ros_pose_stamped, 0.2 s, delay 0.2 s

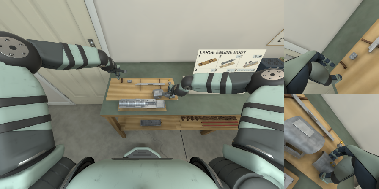R 532 -203 876, -1 -1 -100, 100 -9 -1, 44, tips 13 10 104, 20 67 105, 6 66 105, -8 34 56. L 607 159 984, -1 0 -100, -100 0 1, 16, tips 12 -19 105, 12 -60 105, 5 -36 62, -9 -34 56. Base. Head 0 55. Camera 127 0 1454, 57 0 -82, 0 -100 0
right_pose: {position: {x: 0.5316, y: -0.2030, z: 0.8762}, orientation: {x: 0.738, y: 0.675, z: -0.004, w: 0.000}}
right_gripper: {position: 0.0442}
right_thumb: {thumb_x: 0.0126, thumb_y: 0.0100, thumb_z: 0.1041}
right_index: {index_x: 0.0201, index_y: 0.0671, index_z: 0.1051}
right_middle: {middle_x: 0.0055, middle_y: 0.0665, middle_z: 0.1051}
right_ring: {ring_x: -0.0081, ring_y: 0.0342, ring_z: 0.0556}
left_pose: {position: {x: 0.6068, y: 0.1590, z: 0.9840}, orientation: {x: 0.708, y: -0.706, z: -0.003, w: 0.004}}
left_gripper: {position: 0.0159}
left_thumb: {thumb_x: 0.0123, thumb_y: -0.0195, thumb_z: 0.1051}
left_index: {index_x: 0.0125, index_y: -0.0597, index_z: 0.1055}
left_middle: {middle_x: 0.0055, middle_y: -0.0362, middle_z: 0.0622}
left_ring: {ring_x: -0.0085, ring_y: -0.0336, ring_z: 0.0556}
base: {forward: 0.0000, left: 0.0000, turn_left: 0.000}
head: {pan: -0.001, tilt: 0.961}

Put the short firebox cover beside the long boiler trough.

right_pose: {position: {x: 0.5314, y: -0.2031, z: 0.8755}, orientation: {x: 0.738, y: 0.675, z: -0.005, w: 0.000}}
right_gripper: {position: 0.0253}
right_thumb: {thumb_x: 0.0146, thumb_y: 0.0359, thumb_z: 0.0993}
right_index: {index_x: 0.0189, index_y: 0.0536, index_z: 0.1031}
right_middle: {middle_x: 0.0055, middle_y: 0.0550, middle_z: 0.1020}
right_ring: {ring_x: -0.0081, ring_y: 0.0342, ring_z: 0.0523}
left_pose: {position: {x: 0.6069, y: 0.1590, z: 0.9840}, orientation: {x: 0.708, y: -0.706, z: -0.003, w: 0.004}}
left_gripper: {position: 0.0156}
left_thumb: {thumb_x: 0.0124, thumb_y: -0.0195, thumb_z: 0.1050}
left_index: {index_x: 0.0128, index_y: -0.0597, index_z: 0.1055}
left_middle: {middle_x: 0.0054, middle_y: -0.0365, middle_z: 0.0615}
left_ring: {ring_x: -0.0085, ring_y: -0.0336, ring_z: 0.0557}
